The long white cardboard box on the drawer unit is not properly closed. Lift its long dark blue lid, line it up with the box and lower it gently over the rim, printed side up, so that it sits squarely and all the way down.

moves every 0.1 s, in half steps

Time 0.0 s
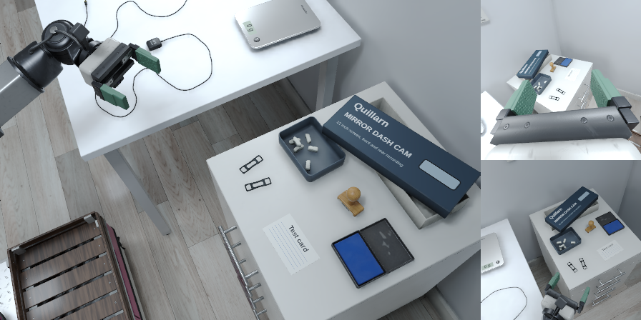C559 R444653383585515449449498414094e384650393

R501498498
R511500502504502498500
R525504505510504492500
R547508513519508486500
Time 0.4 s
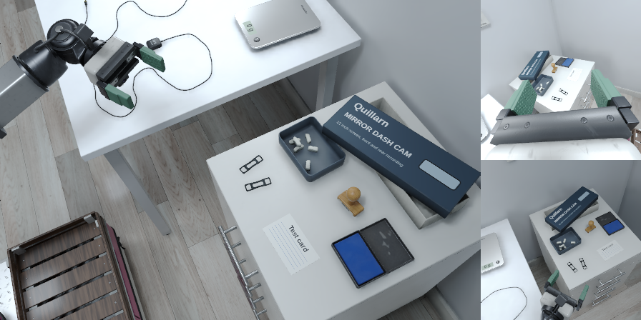C559 R447654384584515448447503415094e386650394

R562514519527510482500
R575520525530512477500
R579524526530512477500
R583528528530512477500
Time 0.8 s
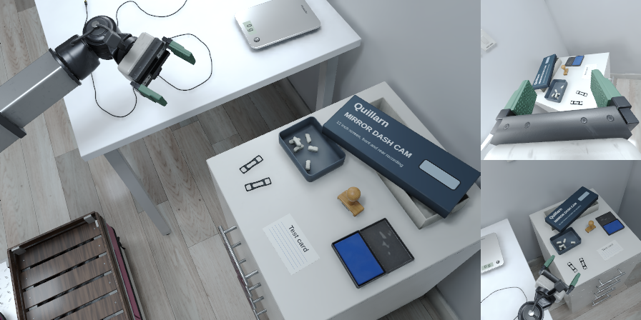C559 R462658389582513444443529423094e401654400

R583532528532512478500
R584536529532512478500
R586538530532512478500
R587542533530512477500
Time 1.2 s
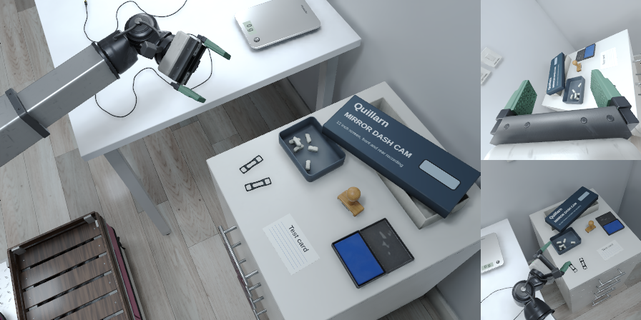C559 R480666396579514440443554438094e419660409

R588546534530512477500
R589548533532512478500
R592550532532512478492
R592554532532512478500
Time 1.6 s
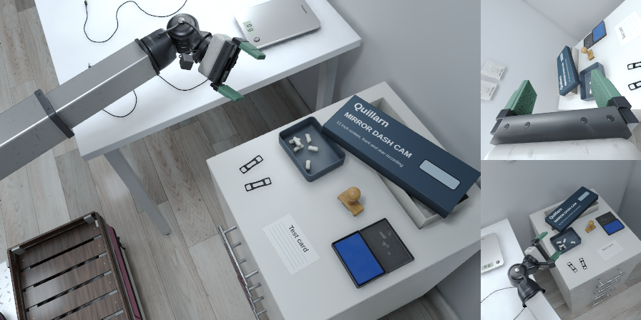C559 R498677402576515437449574456094e438668418

R592556532532512478483
R590558531532512478500
R590560531530512477491
R590560528530512477500
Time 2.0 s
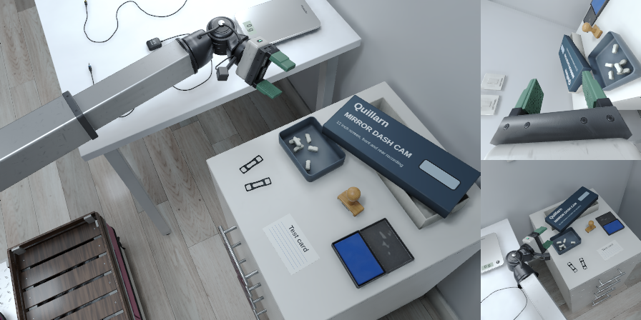C559 R516689409573517434459589479068e458678426

R589562525532512478493
R587564519532512478500
R582562515532512478500
R570558507529512479500
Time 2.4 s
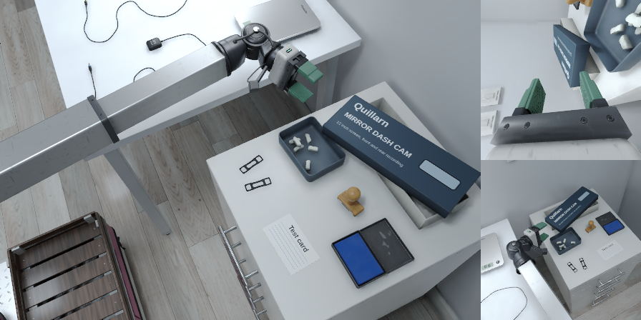C559 R534702413570522432473596503061e477688432

R558550501525510481500
R541538494519508486500
R526524491514504490500
R513514492509502494500
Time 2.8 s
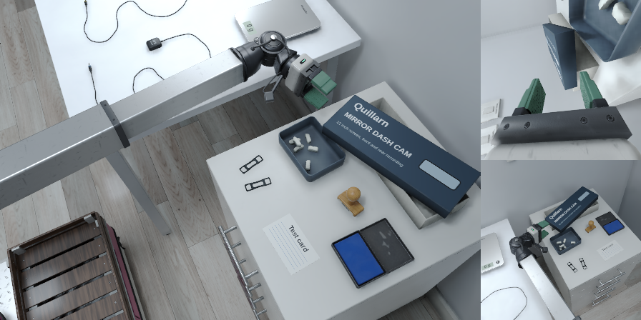C559 R541709412569524431483597516061e486695433

hold
hold
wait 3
R501496498
hold
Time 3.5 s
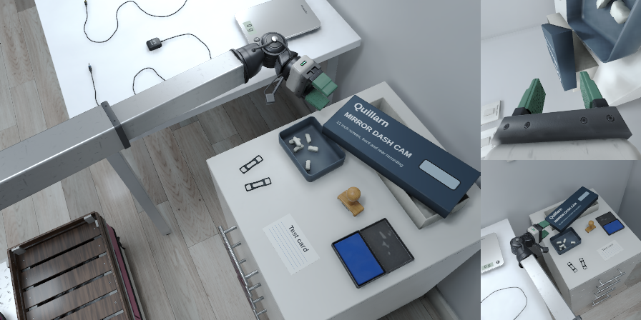C559 R541710412569524432483597517061e487696432

hold
hold
R508508488500500500491
R519520476500502500484
R528526466
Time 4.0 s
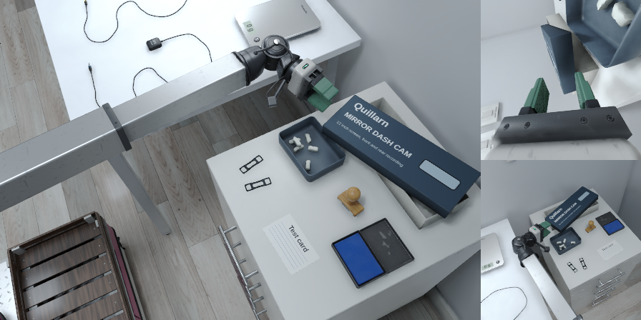C559 R543712409568524431483597517045e489697430

R530524467
R525516471
R519508479
R511502488
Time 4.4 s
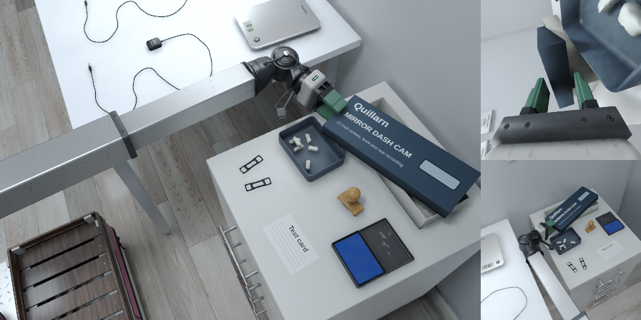C559 R548716404568524431483597517045e493701425

hold
hold
hold
R497498501
R497498501501500503496
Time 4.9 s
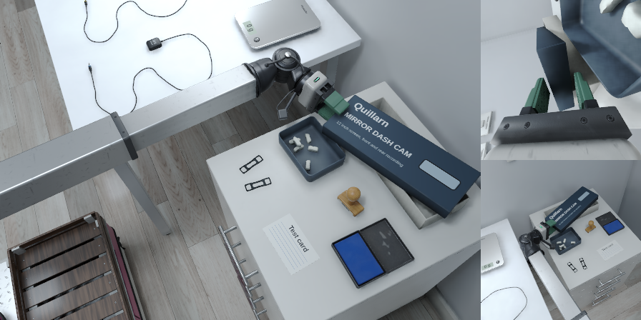C559 R549716403568524431483597517045e494701425

hold
hold
hold
hold
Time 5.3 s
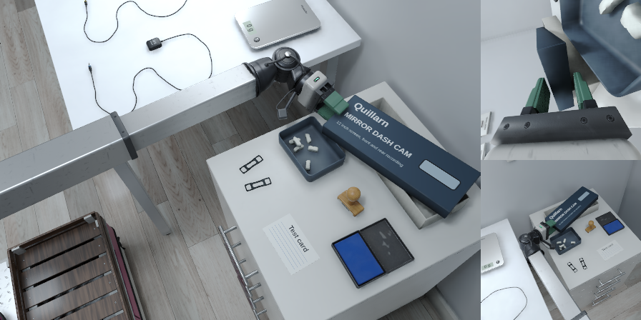C559 R548716403568525431482597517041e494701425

R500498500500498500496
R500498500500498500496
R500498500500500500496
R500498500500500500496
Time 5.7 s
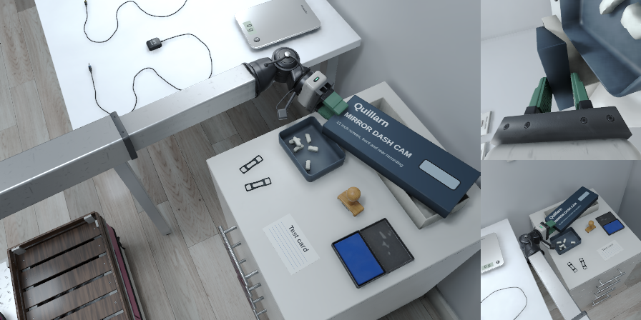C559 R548716403568525431482597517035e494701425

R500498500500500500496
hold
R500498500500500500496
R500496500
R502486501500500500505
R508474503500502500500
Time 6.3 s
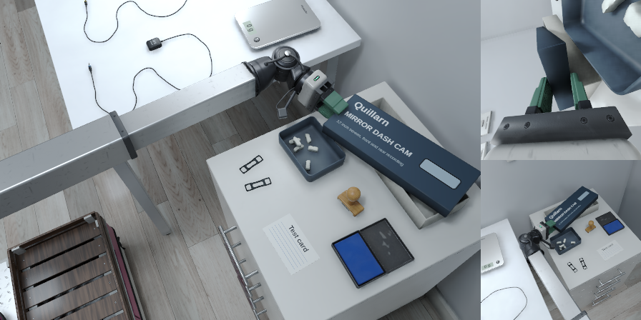C559 R549715404568525431482597517034e494700425

R520466509498508499500
R532462517498516499500
R542470524498524499500
R543482525500528500500
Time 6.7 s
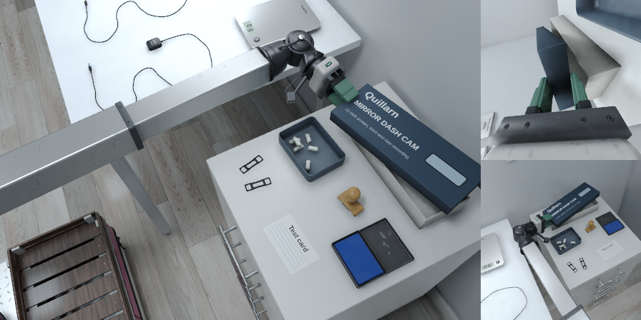C559 R555708407559524423484597519034e503694431

R546494525500530500500
R543502522500530500500
R537510521498526499500
R527516517498518499500
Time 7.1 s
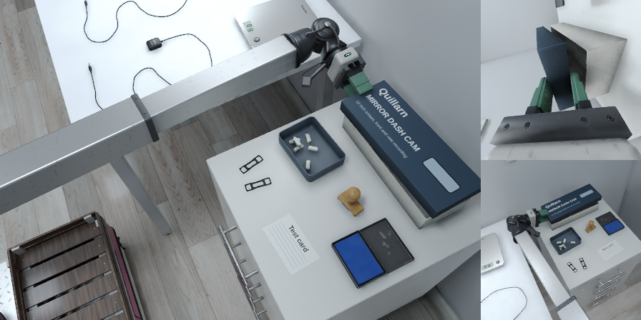C559 R563710412543524413489597521033e519695441

R516516509500510500500
R508514503
R503508499
hold
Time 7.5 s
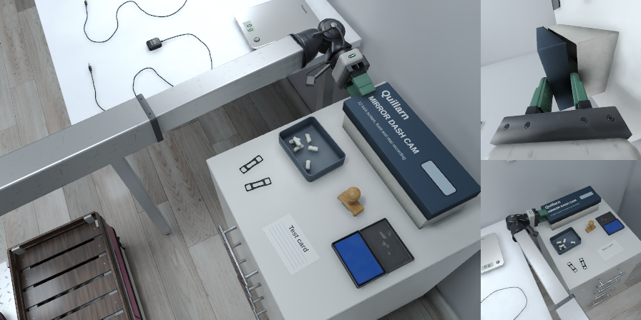C559 R565712413540525412489597522033e524698444

hold
hold
R498504499
R498510499
R500514500
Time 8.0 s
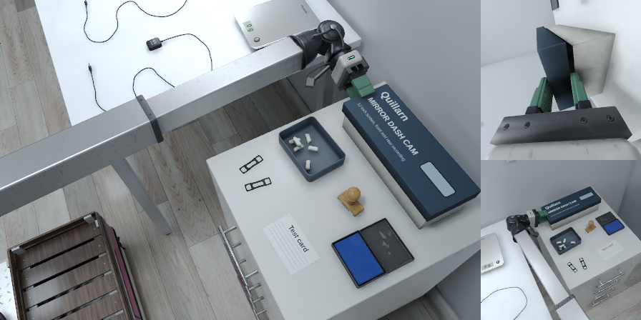C559 R565714413541525412489597522033e523699444

R500512500502500501500
R500510500
R500510500503500499500
R501514498503500499500
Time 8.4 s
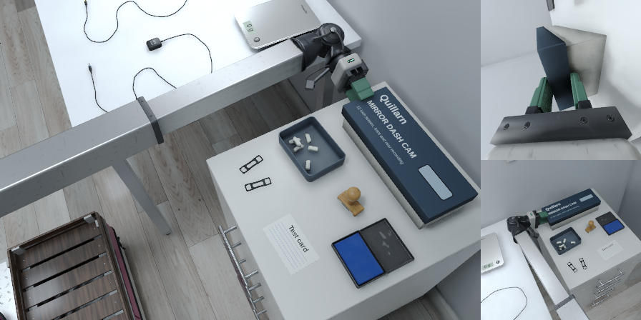C559 R565717413540526412489596524033e523701444

R501516498
R500518500
R500516500
R500510500
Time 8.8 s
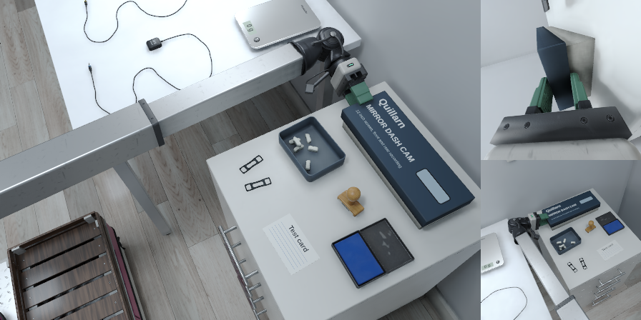C559 R565721413540527413488596524033e524704443

hold
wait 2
R500496500500500500530
hold
hold
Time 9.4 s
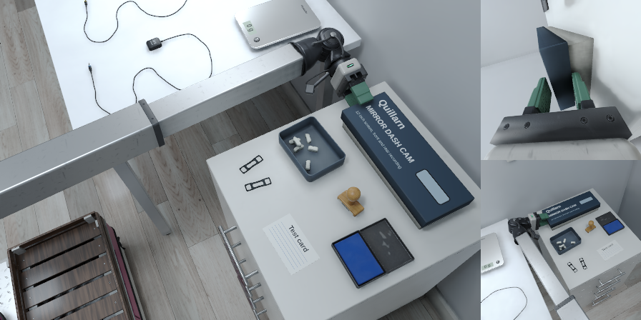C559 R565721413540527413488596524054e524704443

hold
hold
hold
R497496505
R490490518
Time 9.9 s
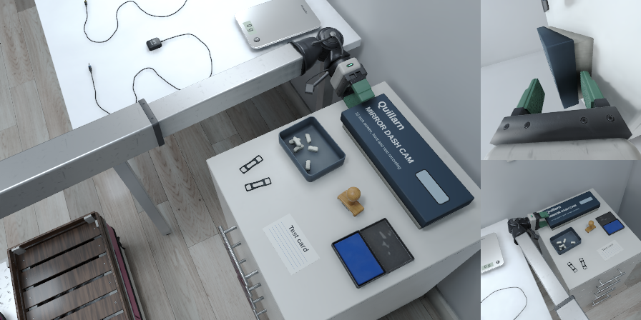C559 R564721414540527413488596524063e523704444

R475476529
R459454535
R445438527500500500505
R435430513
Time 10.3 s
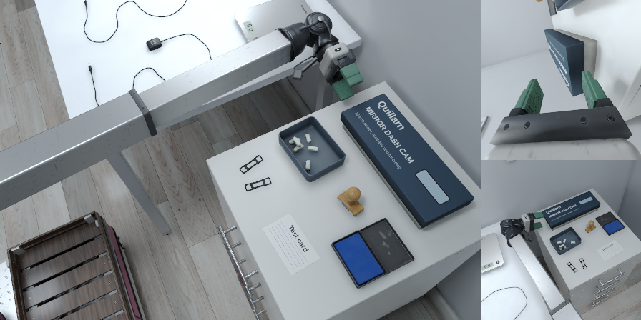C559 R556711420540527413488596524068e516697449

R430434495500500500519
R428438482
R424448472500500500507
R420456469
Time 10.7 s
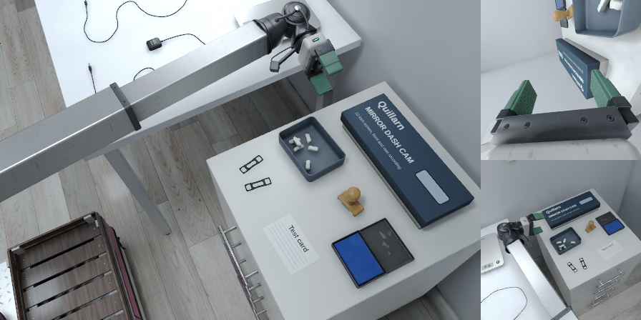C559 R540700416541527413488596524094e502686446

R426466470
R439476475
R463488484
R483494493
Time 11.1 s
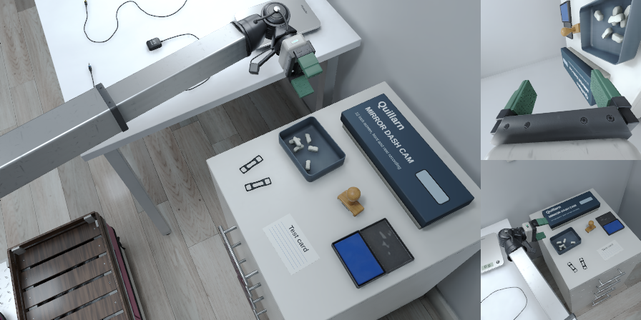C559 R530696412541527413488596524094e489681441

hold
hold
R501498498
hold
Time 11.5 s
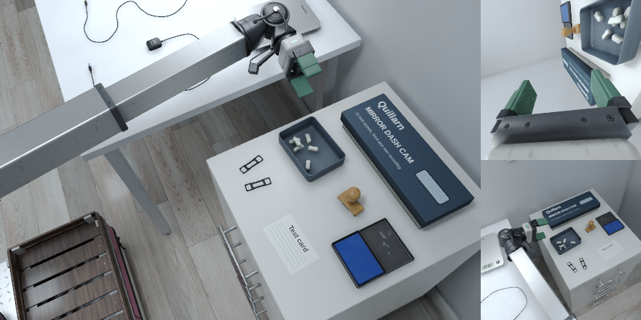C559 R530696412541527413488596524094e489681441

hold
hold
R501498498
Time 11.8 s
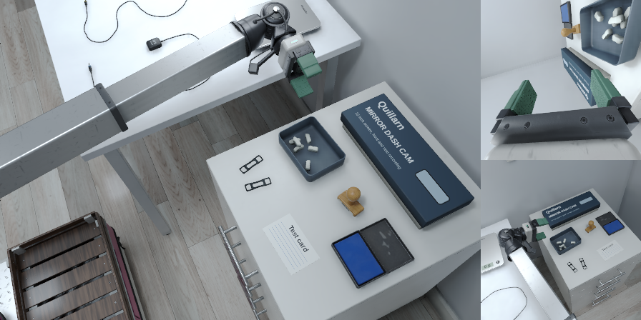C559 R530696411541527413488596524094e489681441

hold
hold
hold
hold
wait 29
done
